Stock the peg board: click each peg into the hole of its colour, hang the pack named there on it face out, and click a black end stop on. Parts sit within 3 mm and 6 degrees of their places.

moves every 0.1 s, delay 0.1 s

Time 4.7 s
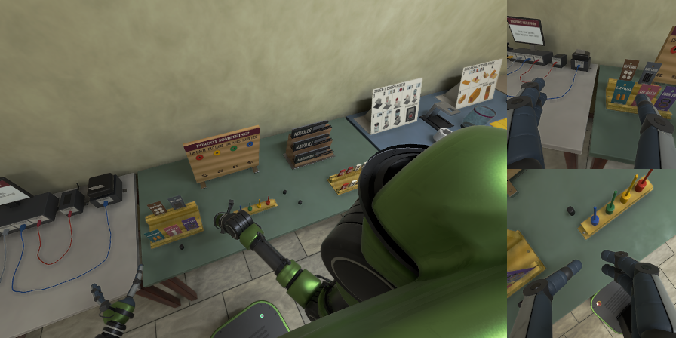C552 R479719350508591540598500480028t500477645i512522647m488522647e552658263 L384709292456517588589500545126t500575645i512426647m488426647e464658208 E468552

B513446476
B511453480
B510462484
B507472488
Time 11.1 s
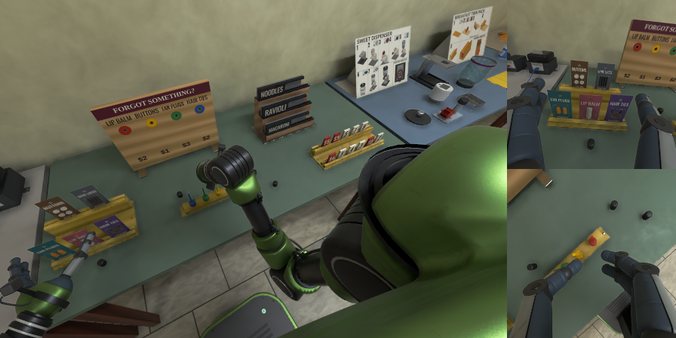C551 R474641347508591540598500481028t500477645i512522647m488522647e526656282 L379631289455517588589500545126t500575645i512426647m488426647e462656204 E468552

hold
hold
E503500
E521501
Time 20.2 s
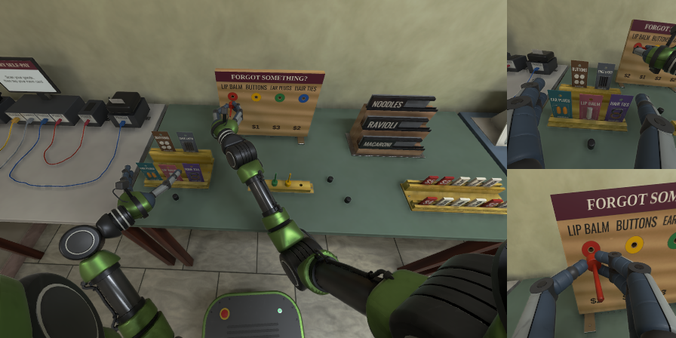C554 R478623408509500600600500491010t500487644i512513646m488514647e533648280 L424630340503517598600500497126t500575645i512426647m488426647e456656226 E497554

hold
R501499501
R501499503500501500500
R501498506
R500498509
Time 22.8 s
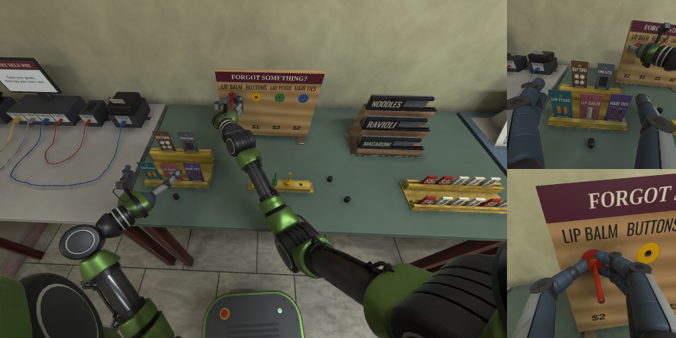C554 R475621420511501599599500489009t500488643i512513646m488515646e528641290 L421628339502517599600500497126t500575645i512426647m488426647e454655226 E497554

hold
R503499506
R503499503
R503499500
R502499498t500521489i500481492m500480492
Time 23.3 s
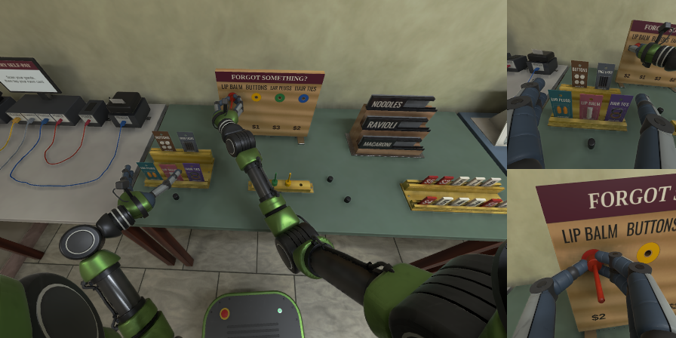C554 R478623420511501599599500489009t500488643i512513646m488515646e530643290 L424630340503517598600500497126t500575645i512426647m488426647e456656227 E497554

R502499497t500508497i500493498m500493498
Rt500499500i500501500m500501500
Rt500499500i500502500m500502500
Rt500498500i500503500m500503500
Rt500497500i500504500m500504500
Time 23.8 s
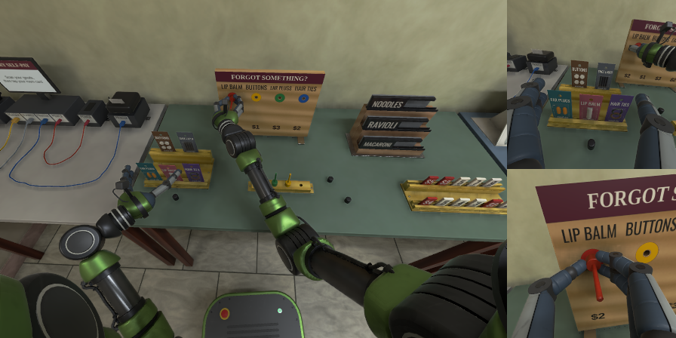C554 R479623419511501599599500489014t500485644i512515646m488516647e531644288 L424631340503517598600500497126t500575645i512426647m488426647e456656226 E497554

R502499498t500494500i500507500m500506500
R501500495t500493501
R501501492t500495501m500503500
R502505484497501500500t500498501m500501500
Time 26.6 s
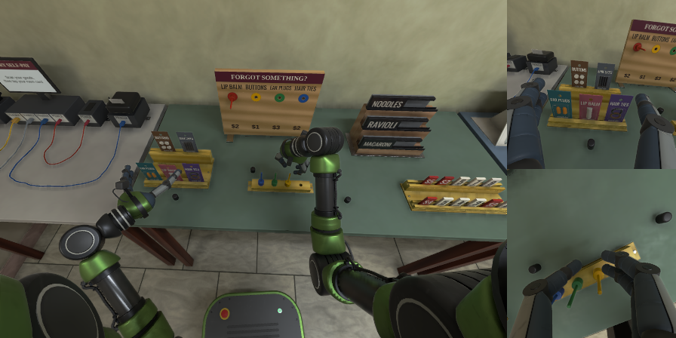C554 R533654364508597522591502458028t500477645i512522646m488522647e552653276 L424630340503517598600500497126t500575645i512426647m488426647e456656226 E497554

R493516482487505505500
R493518488492504504500
R495518493495502503500
R497515497
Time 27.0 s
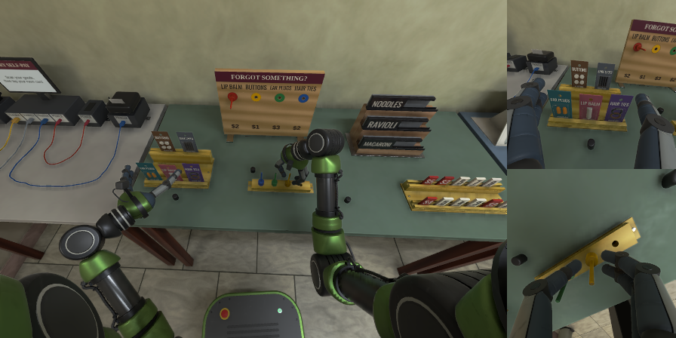C554 R532660356501600502587500450028t500477645i512522646m488522647e552653275 L424630340503517598600500497126t500575645i512426647m488426647e456656226 E497554

R499511498
R500506499
hold
hold
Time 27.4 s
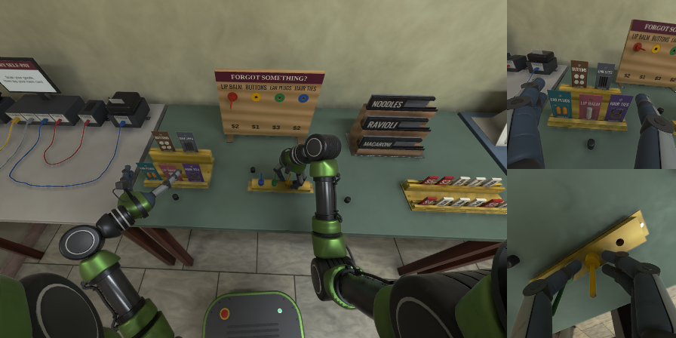C554 R531665355500600500587500450028t500477645i512522646m488522647e553654273 L424630340503517598600500497126t500575645i512426647m488426647e456656226 E497554

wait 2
R500500500500500499500t500505500i500496500m500495500
R499500501
Rt500505500i500496500m500495500
Rt500505500i500496500m500494500
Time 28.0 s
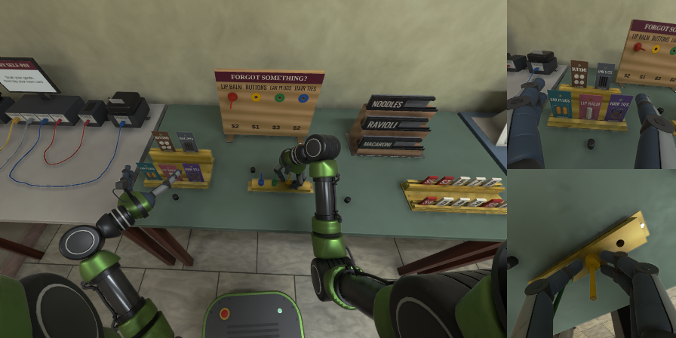C554 R531665355500600500586500450024t500479645i512521646m488520647e552654273 L424630340503517598600500497126t500575645i512426647m488426647e456656226 E497554

Rt500505500i500496500m500494500
Rt500505500i500496500m500494500
Rt500499500i500496500m500500499
Ri500496500
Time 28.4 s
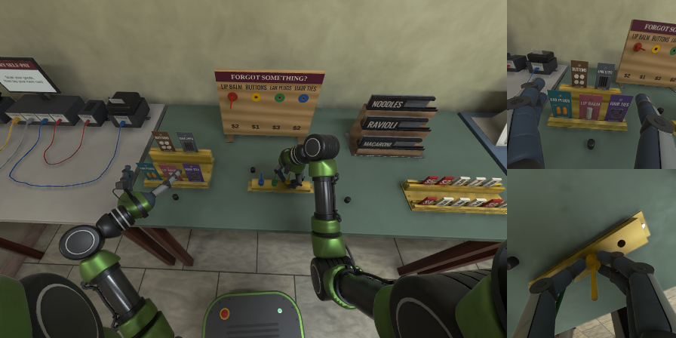C554 R531665355500600500587500450015t500484646i512516646m488516648e552654273 L424630340503517598600500497126t500575645i512426647m488426647e456656226 E497554

R500497499t500508497i500497499m500492497
R500494499t500520491i500489495m500484494
R500487499501500500500t500526488i500485493m500480492
R499482500503500500500t500523489i500484493m500480492
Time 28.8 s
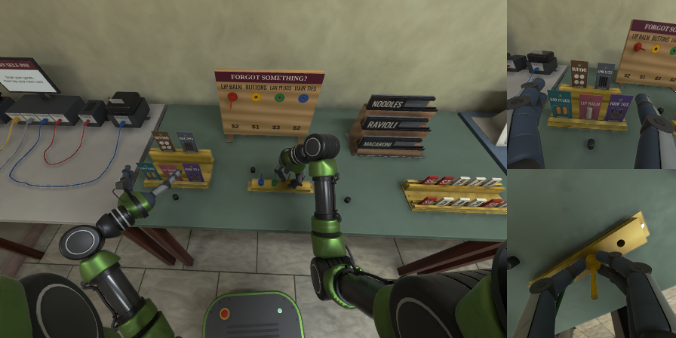C554 R531664355500600500587500450012t500485645i512514646m488515647e552654273 L424630340503517598600500497126t500575645i512426647m488426647e456656226 E497554

R497476502506500499500
R495472504510499498500m500479492
R493470507514499497500t500521490
R491470510518498497500
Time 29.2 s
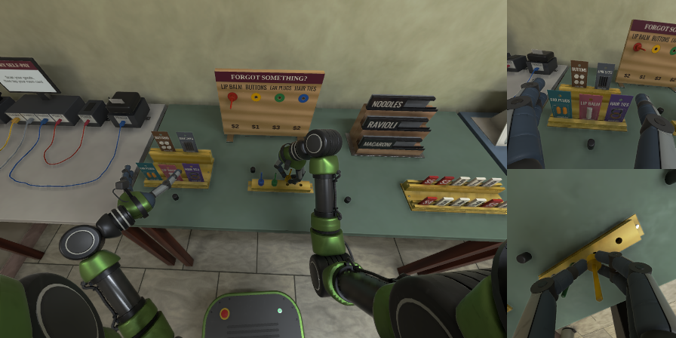C554 R530657356501600506587502450010t500487645i512514646m488515647e552653275 L424630340503517598600500497126t500575645i512426647m488426647e456656226 E497554

R487471513520498496500
R485473515521498496500
R484475517521498496500
R484478519521498496500
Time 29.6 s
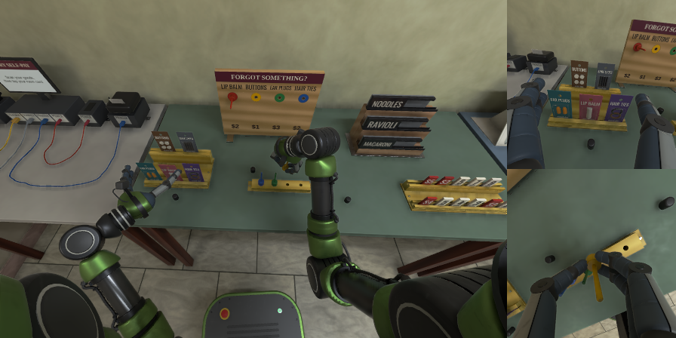C554 R526647361505596528588509453010t500487645i512514646m488515647e550653274 L424630340503517598600500497126t500575645i512426647m488426647e456656226 E497554

R483480520521498496500
R482481521522498496500
R482482522522498496500
R482482523522498497500t500522489i500483492m500478490
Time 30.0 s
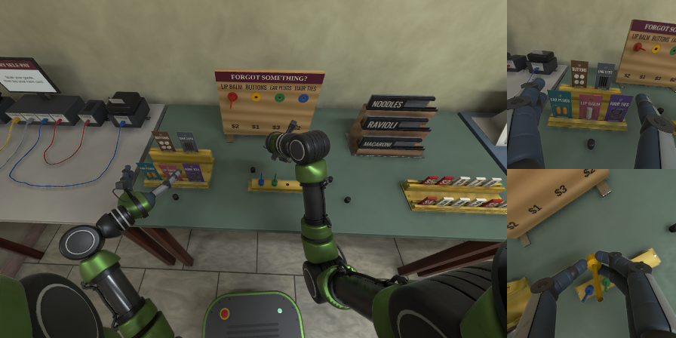C554 R521641368508587548589515458010t500487645i512514646m488515647e547654272 L424630340503517598600500497126t500575645i512426647m488426647e456656226 E497554

R482484523522498497500t500525487i500480491m500475489
R482485524522498496500t500528484i500478489m500473487
R483486525522498496500t500529483i500477488m500472486
R483486525521498496500
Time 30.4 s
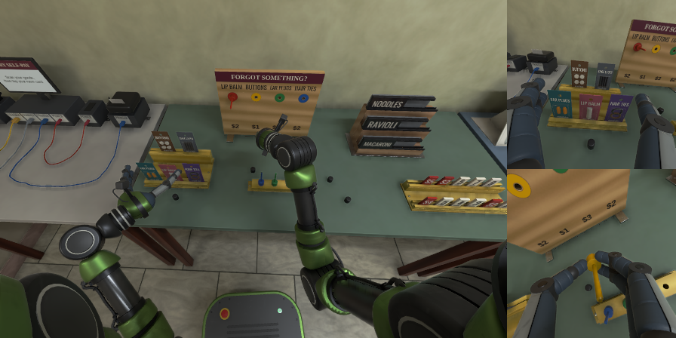C554 R514634378511569571591522465010t500487645i512513646m488515647e546654269 L424630340503517598600500497126t500575645i512426647m488426647e456656226 E497554

R484488526521498496500t500528484
R484488526522498496500
R485489528522498496500
R485490528522497497500
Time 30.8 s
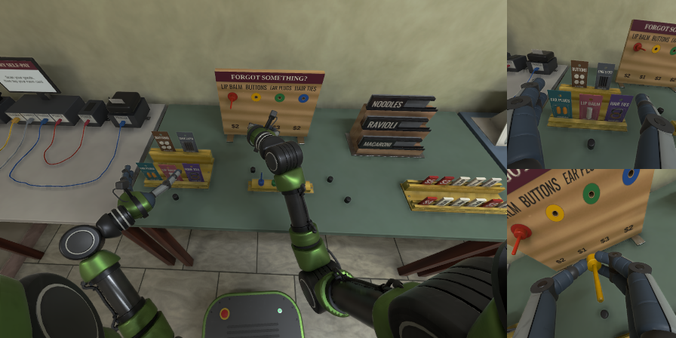C554 R508629388512549586593525473010t500487644i512513646m488515647e545654268 L424630340503517598600500497126t500575645i512426647m488426647e456656226 E497554

R486491529522497497500
R487492529521498496500
R490493529521498496500
R492494528519498496500t500526486i500479490m500474487
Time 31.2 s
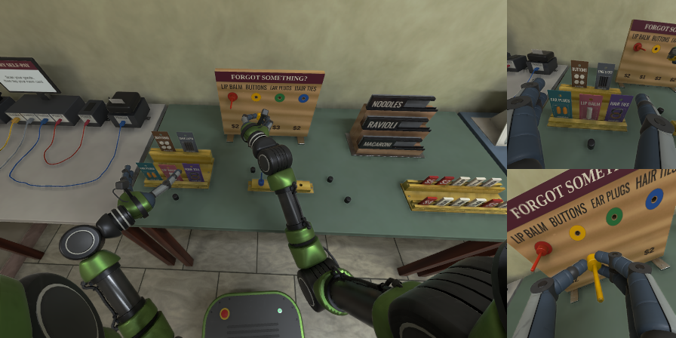C554 R503625398511525596595526483010t500487644i512513646m488515647e544654270 L424630340503517598600500497126t500575645i512426647m488426647e456656226 E497554

R495495525516498498500t500521490i500483492m500478490
R497496520512499498500t500520490
R499498512t500520491i500484493m500479491
R500498506504500499500
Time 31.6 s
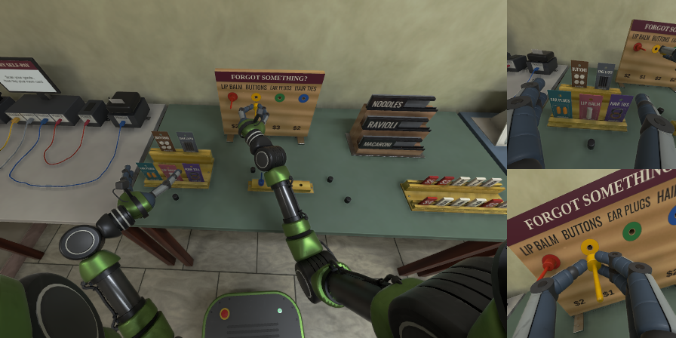C554 R501623407510506599596526489010t500487644i512513646m488515647e543653274 L424630340503517598600500497126t500575645i512426647m488426647e456656226 E497554

R501499502
hold
hold
hold
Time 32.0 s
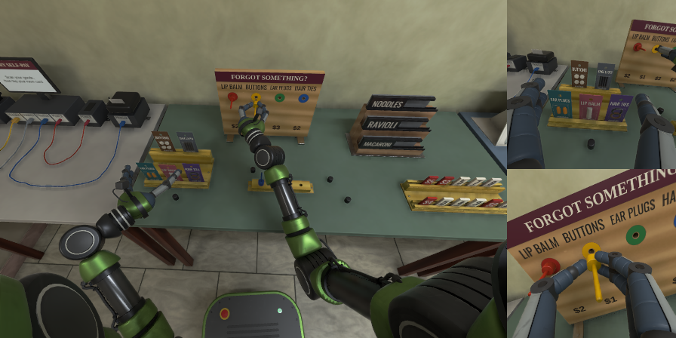C554 R501623409510501600596525490010t500487645i512513646m488515647e543652275 L424630340503517598600500497126t500575645i512426647m488426647e456656226 E497554

hold
R500499500
R500499502
R501498505
R501498507499499500500
R502498509
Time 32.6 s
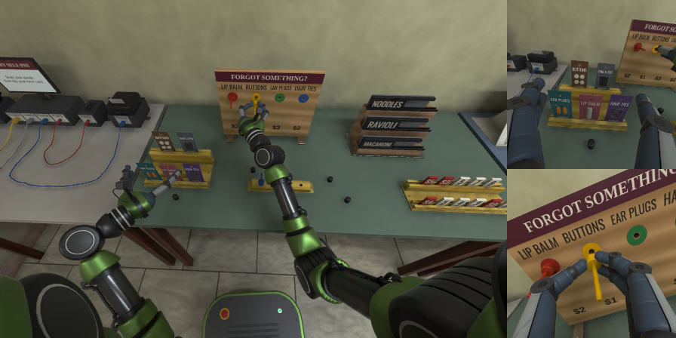C554 R501623410510501600596525490010t500487645i512513646m488515647e542652276 L424630340503517598600500497126t500575645i512426647m488426647e456656226 E497554

R501499510
R501499510
R501499509
R501499508
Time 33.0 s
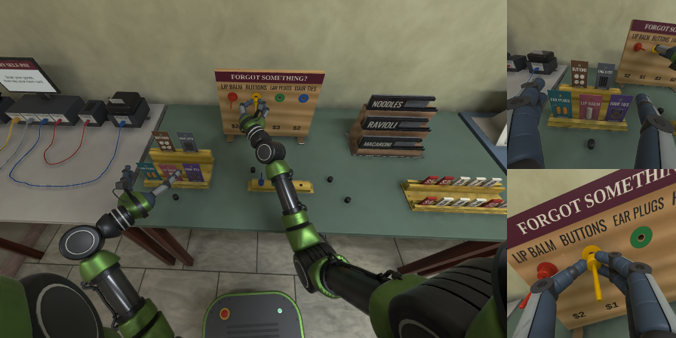C554 R501623414509502600596525491010t500487645i512513646m488515647e542651279 L424630340503517598600500497126t500575645i512426647m488426647e456656226 E497554

R501499506
R501500505t500521490i500483492m500477490
Rt500524487i500480490m500475488
R501499502t500527485i500478489m500473486
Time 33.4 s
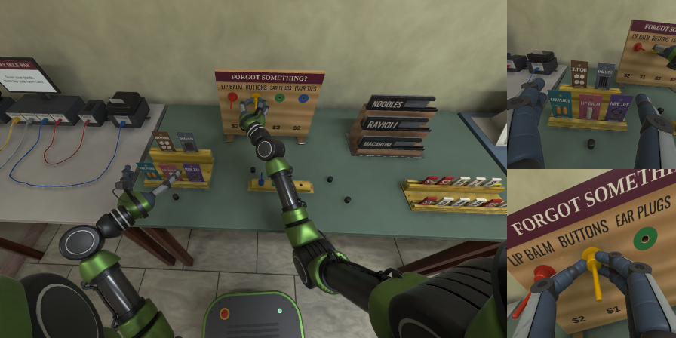C554 R501623416509502600596525491010t500487645i512513646m488514647e542650281 L424630340503517598600500497126t500575645i512426647m488426647e456656226 E497554

Rt500528484i500477488m500472485
Rm500472486
Rt500528485
hold
R501499501
R501499504
R501499507
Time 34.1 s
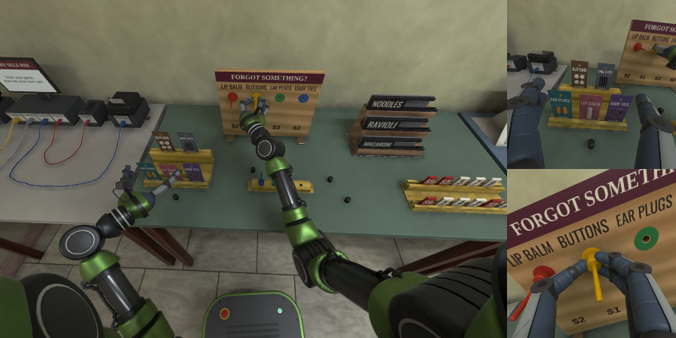C554 R501623417509502600596525491010t500487644i512513645m488514647e541650282 L424630340503517598600500497126t500575645i512426647m488426647e456656226 E497554

R501499510
R501499512
R502499512
R502499511t500529483i500478490m500473487
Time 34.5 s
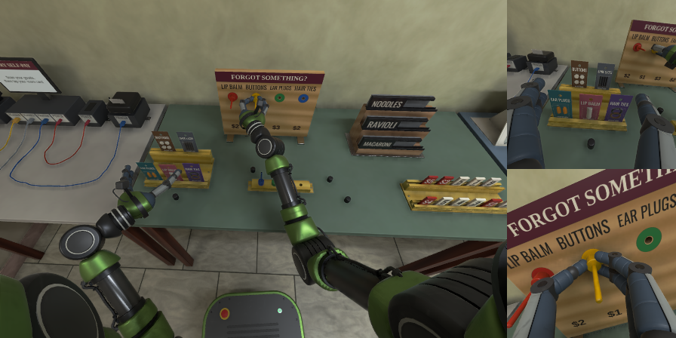C554 R501623419509502600596525491009t500487644i512513645m488514647e541649284 L424630340503517598600500497126t500575645i512426647m488426647e456656226 E497554

hold
hold
hold
R502500507
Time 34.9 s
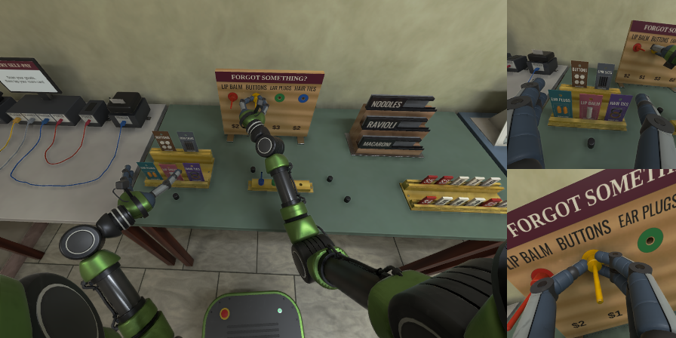C554 R497621419508502600596525492009t500488644i512513645m488515647e539647285 L421628339502517599600500497126t500575645i512426647m488426647e454655226 E497554

R502500503
R501500500
R501499498t500522489i500483493m500479492
R501499497t500508497i500494498m500493498
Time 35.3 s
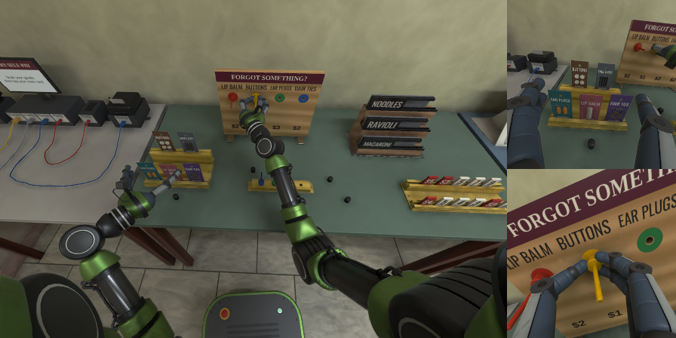C554 R501623419509502600596525491009t500488644i512513645m488515647e541649284 L424630340503517598600500497126t500575645i512426647m488426647e456656226 E497554

R501499497t500499500i500501500m500501500
Rt500498500i500502500m500502500
Rt500498500i500503500m500503500
Rt500497500i500504500m500504500
Rt500494500i500507500m500506499
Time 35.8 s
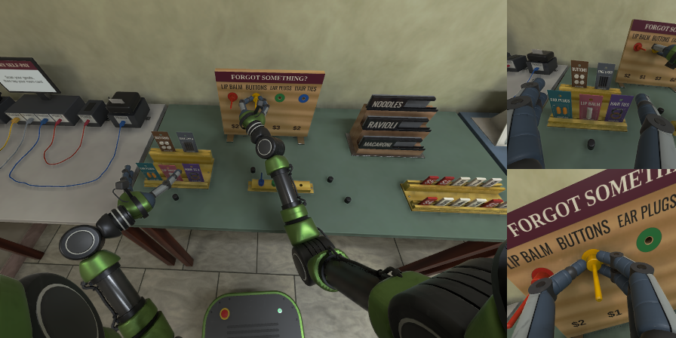C554 R501623418509502600596525491015t500484645i512516646m488517647e541649282 L424631340503517598600500497126t500575645i512426647m488426647e456656226 E497554

R501500496t500494500
R500500493499500501500t500495501i500503501m500502500
R501502488497500501500
R502504483494500502500
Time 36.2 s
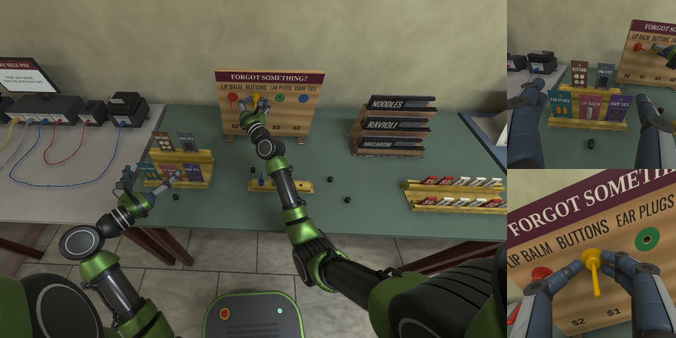C554 R501623417509503600596525491027t500478645i512522646m488522646e541649281 L424630339503517598600500497126t500575645i512426647m488426647e456656226 E497554

R503509480489500503500
R504513478485501504500
R506516478481501504500
R507519478479501505500
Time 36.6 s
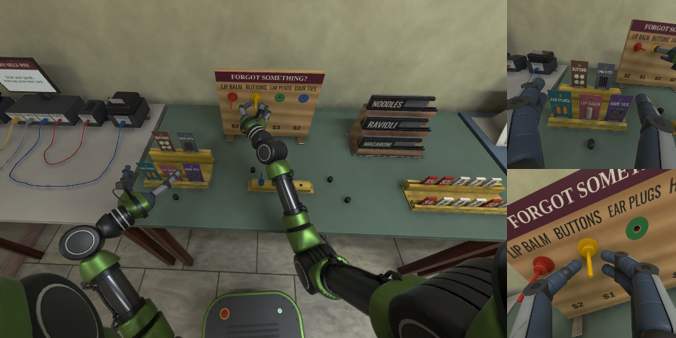C554 R502626411508514599596527488028t500477646i512522647m488522647e542651277 L424630339503517598600500497126t500575645i512426647m488426647e456656226 E497554

R509519478478501505500
R509519478478501505500
R510519477478501505500
R511519476478501505500
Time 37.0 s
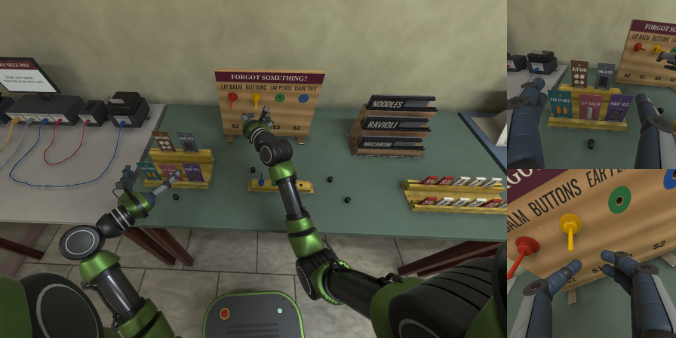C554 R504633404508539592594528480028t500477646i512522647m488522647e544652275 L424630340503517598600500497126t500575645i512426647m488426647e456656226 E497554

R512519476478502505500
R513518475478502504500
R513517474478502504500
R514516473478501504500
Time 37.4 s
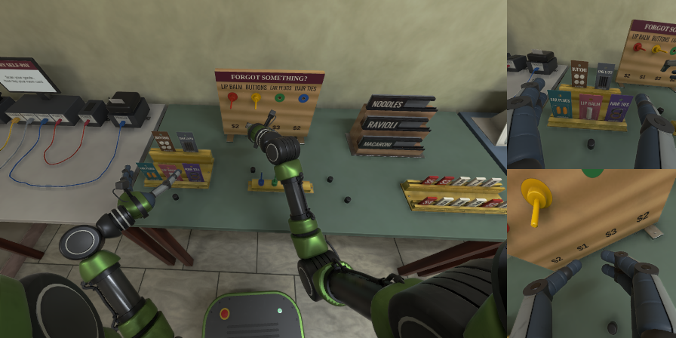C554 R508641395506561579592527471028t500477646i512522647m488522647e545653274 L424630340503517598600500497126t500575645i512426647m488426647e456656226 E497554

R516515472478502504500
R518514472478502504500
R519512470478502503500
R520510469478502503500
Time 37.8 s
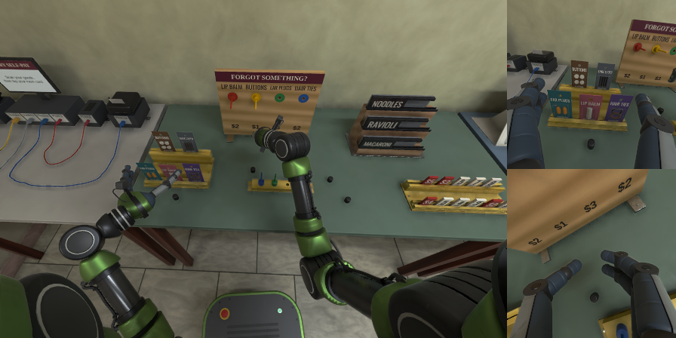C554 R512646387505578563590524464028t500477646i512522647m488522647e546653275 L424630340503517598600500497126t500575645i512426647m488426647e456656226 E497554

R519508468478502503500
R518507467478502503500
R515506466479502502500
R511506464479502502500
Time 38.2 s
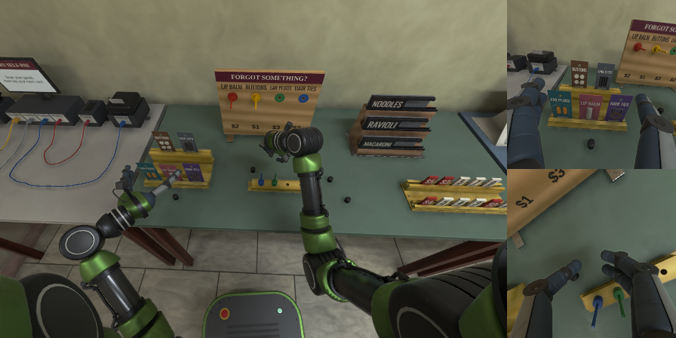C554 R520651374502593537588516456028t500477646i512522647m488522647e548652277 L424630340503517598600500497126t500575645i512426647m488426647e456656226 E497554

R504508465480502502500
R497512466480502502500
R492517472483501501500
R491521477486501501500
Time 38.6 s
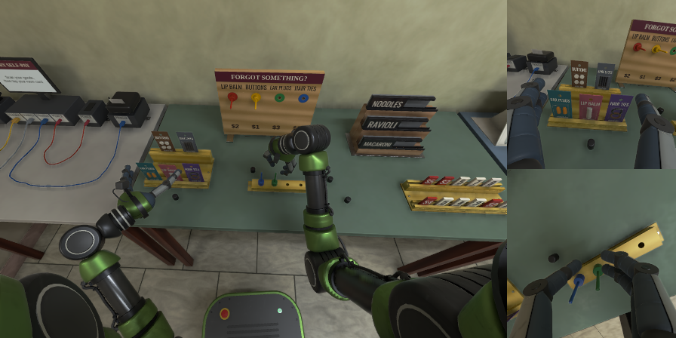C554 R522653363501599517587508452028t500477646i512522647m488522647e549652278 L424630340503517598600500497126t500575645i512426647m488426647e456656226 E497554

R493522485491501500500
R495521491495501500500
R498516496498500500500
R499511499
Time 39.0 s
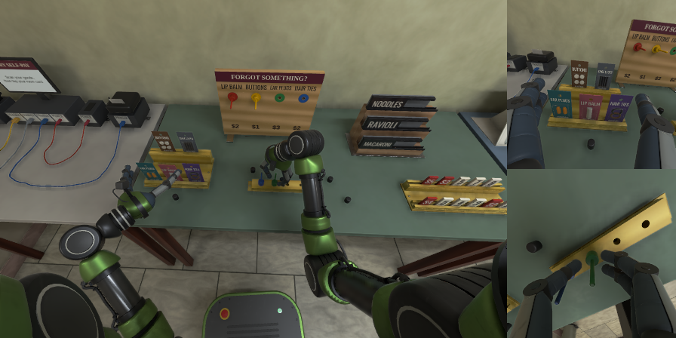C554 R519661355500600501586500449028t500477646i512522647m488522647e549653275 L424630340503517598600500497126t500575645i512426647m488426647e456656226 E497554

R500506500
hold
R500500499
hold
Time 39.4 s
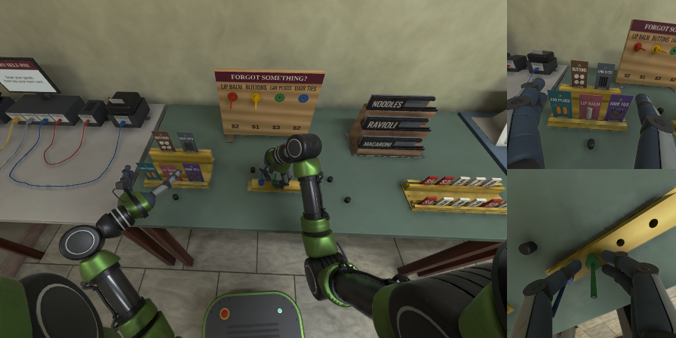C554 R519665355500600500587500450028t500477646i512522647m488522647e549653274 L424630340503517598600500497126t500575645i512426647m488426647e456656226 E497554

hold
R500500500t500505500i500494500m500494500
hold
R500501500t500505500i500494500m500494500
R500500500t500505500i500494500m500494500
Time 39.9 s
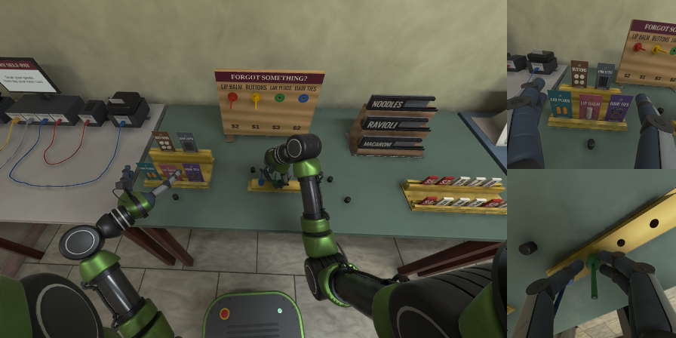C554 R519665356500600500587500450019t500481646i512517647m488517647e549653274 L424630340503517598600500497126t500575645i512426647m488426647e456656226 E497554

Rt500505500i500494500m500494500
Rt500501500i500494500m500497500
Rt500511495i500491496m500491496
Rt500523488i500482491m500482491
R500497499t500531481i500475486m500475487
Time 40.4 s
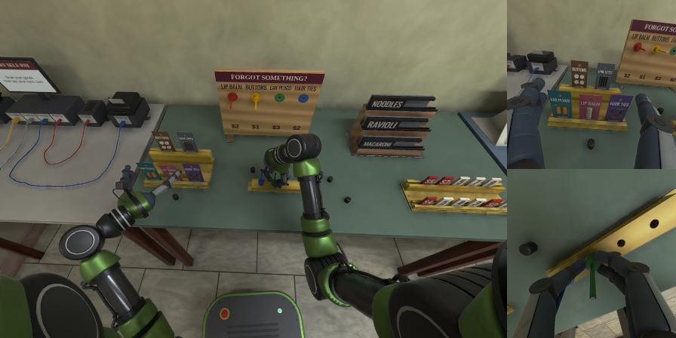C554 R519665356500600500587500450013t500484646i512513648m488514647e549653274 L424630340503517598600500497126t500575645i512426647m488426647e456656226 E497554

R500494499t500529483
R500487499m500475488
R500482500502500500500
R500476502506500499500
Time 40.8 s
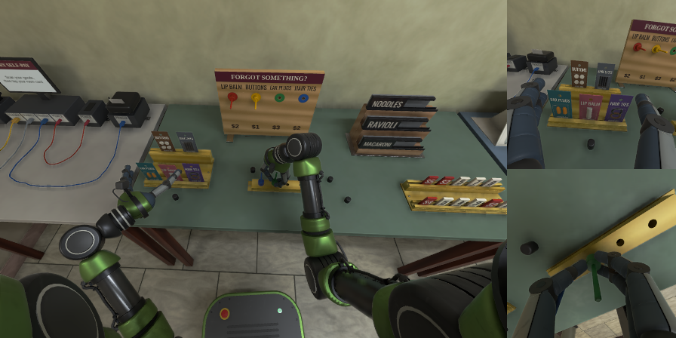C554 R519663356500600500587500450010t500486644i512513646m488514646e549653275 L424630340503517598600500497126t500575645i512426647m488426647e456656226 E497554

R500472504510499498500
R501471507514499497500
R501472510518498497500
R502473513520498497500
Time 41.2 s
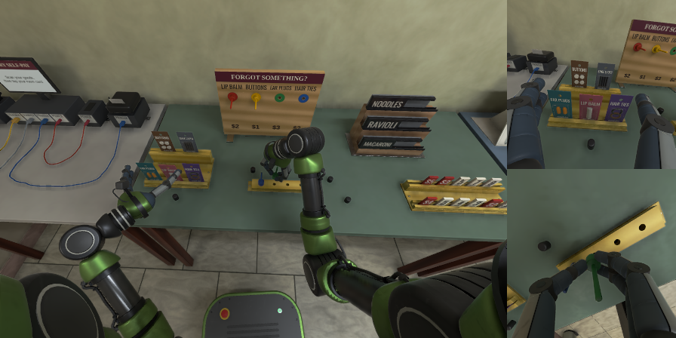C554 R519655357502599510587503451010t500486644i512513646m488514646e548652276 L424630340503517598600500497126t500575645i512426647m488426647e456656226 E497554

R502475515521498496500
R502476517521498496500
R502478519521498496500
R503479520521499496500
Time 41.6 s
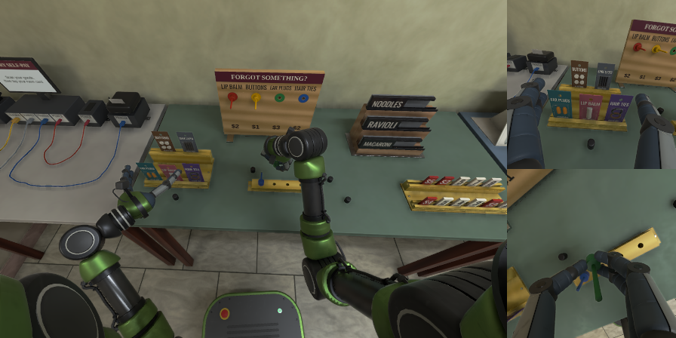C554 R519646363505594534588511455010t500486644i512513646m488514646e547653274 L424630340503517598600500497126t500575645i512426647m488426647e456656226 E497554

R503480521521499496500
R503481522522498496500
R503482523522498496500
R503484523522498496500
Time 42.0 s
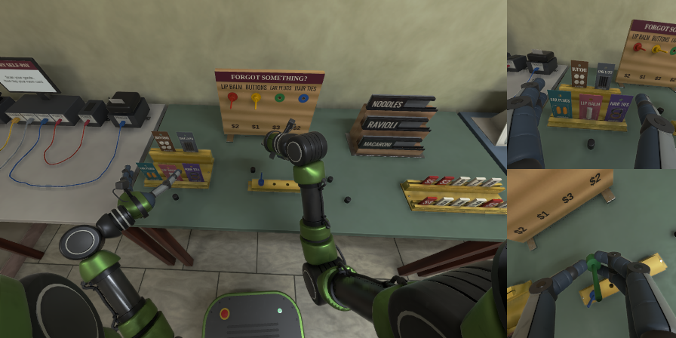C554 R520639371509582556590518460010t500486644i512513646m488514646e548654271 L424630340503517598600500497126t500575645i512426647m488426647e456656226 E497554

R503485524521498496500
R502486525521498496500
R503486525521498496500
R503487525522498496500t500527485i500475487m500474487
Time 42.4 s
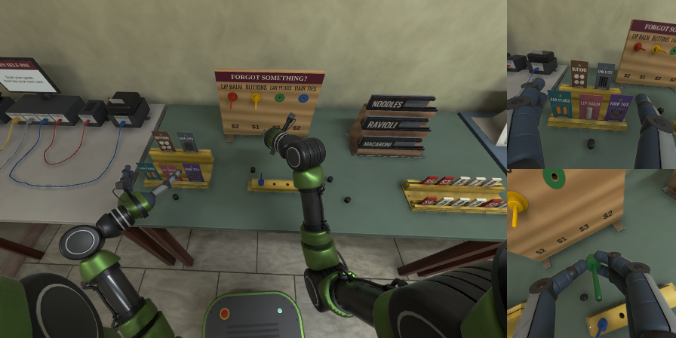C554 R521633381511565575592523467010t500486644i512513646m488514646e548655268 L424630340503517598600500497126t500575645i512426647m488426647e456656226 E497554

R503487526522498496500
R503488527522498496500
R503489528522498496500
R503490528522498496500
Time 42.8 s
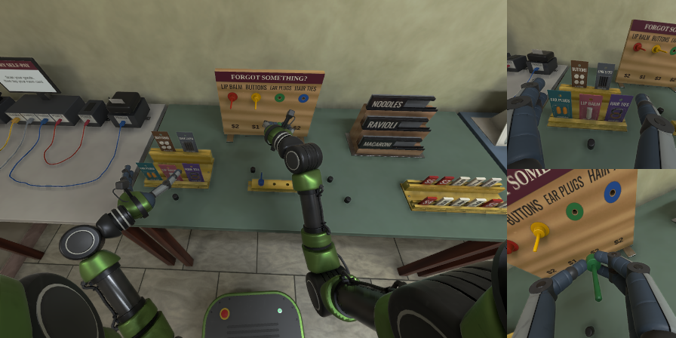C554 R522628390511544589594526476010t500486644i512512646m488513646e549655266 L424630340503517598600500497126t500575645i512426647m488426647e456656226 E497554

R502491528522498497500
R502492527521498497500
R503494526519499497500
R503495523516499497500
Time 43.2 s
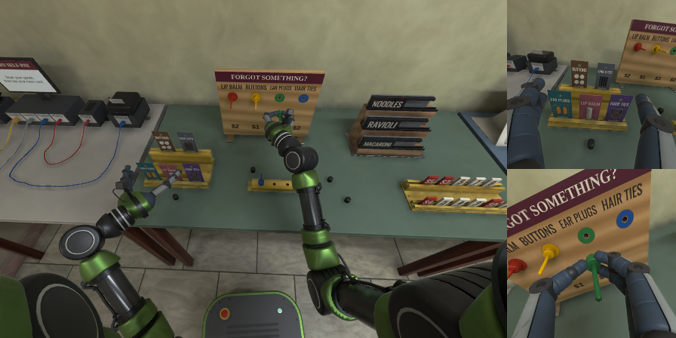C554 R522625399510522597595527484010t500486644i512512646m488513646e550655267 L424630340503517598600500497126t500575645i512426647m488426647e456656226 E497554

R502497518512499498500
R502498511508499498500
R501498506
hold
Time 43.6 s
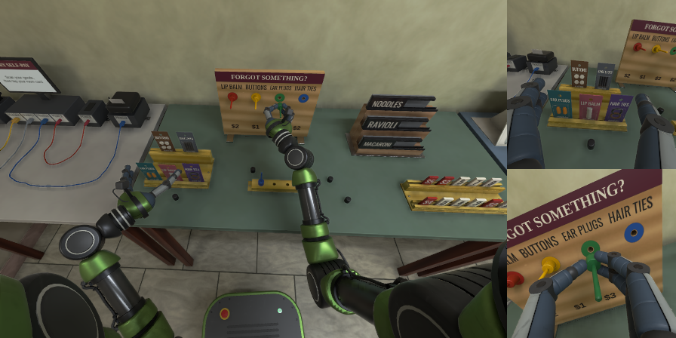C554 R523623408510503599596526490010t500486644i512512646m488513646e550654270 L424630340503517598600500497126t500575645i512426647m488426647e456656226 E497554

hold
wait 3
R500499500
R500499502
R501499505t500526486m500474486
